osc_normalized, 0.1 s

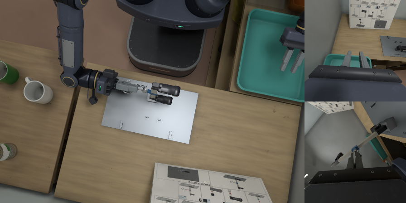R 510 -54 163, 1 100 0, -55 1 -84, 3. L 353 431 237, 77 0 -64, -1 -100 -1, 24. Base. Camera 658 45 1104, -12 -3 -99, -21 98 0

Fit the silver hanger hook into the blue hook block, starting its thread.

[-0.003, -0.015, 0.000, 0.000, 0.000, 0.000, 1.00, 0.000, 0.000, 0.000, 0.000, 0.000, 0.000, 0.56, 0.000, 0.000, 0.000]
